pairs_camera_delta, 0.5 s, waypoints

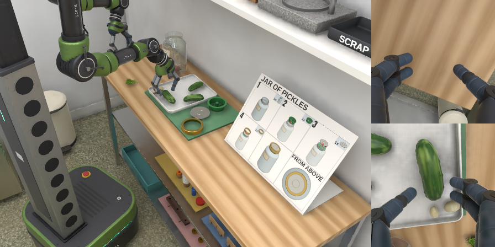R -88 -152 1582, 1 78 63, -90 28 -34, 49, tips 0 -34 145, 12 32 147, -12 33 147. L -327 -394 1847, 24 84 49, -65 51 -56, 60, tips 0 39 145, 12 -38 147, -12 -38 147. Base. Camera 934, -1 -78 -63

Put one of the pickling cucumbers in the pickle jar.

R: position x=+1 y=+15 z=+12 rotation rx=+0.0 ry=+0.3 rz=+0.3 grip=+1 thumb thumb_x=+0 thumb_y=+0 thumb_z=+0 index index_x=+0 index_y=+0 index_z=+0 middle middle_x=+0 middle_y=+0 middle_z=+0 | L: position x=+0 y=+0 z=+0 grip=+1 thumb thumb_x=+0 thumb_y=+0 thumb_z=+0 index index_x=+0 index_y=+0 index_z=+0 middle middle_x=+0 middle_y=+0 middle_z=+0 | base forward=+0 left=+0 turn_left=+0.0
